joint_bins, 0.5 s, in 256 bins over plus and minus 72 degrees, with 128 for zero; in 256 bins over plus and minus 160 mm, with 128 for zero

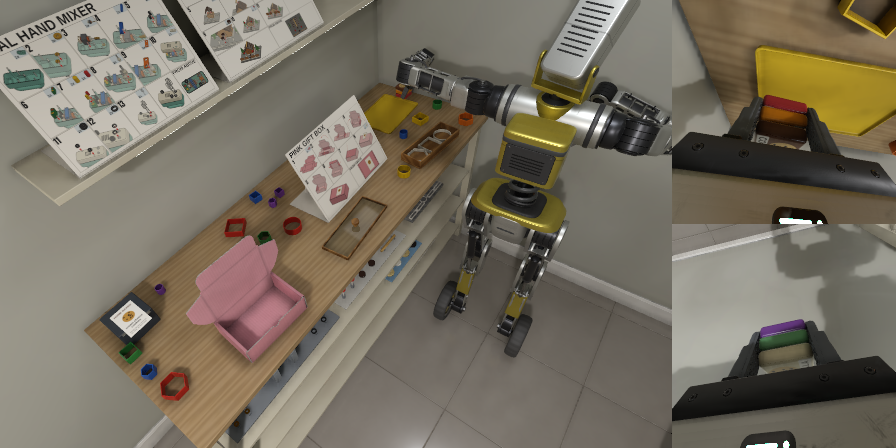R joints 61 35 -69 132 49 -106 83, 379 -100 142, 41 0 -91, 0 100 0, 56. L joints 86 81 -104 72 70 -68 84, 392 664 83, 4 40 -91, -100 8 -1, 56. Torso joints 463. Base. Camera -1156 -149 1133, 50 44 -74, 57 -81 -10

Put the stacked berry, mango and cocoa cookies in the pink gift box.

128 128 128 128 128 128 128 111 134 143 139 178 119 110 129 116 128 128 128 128
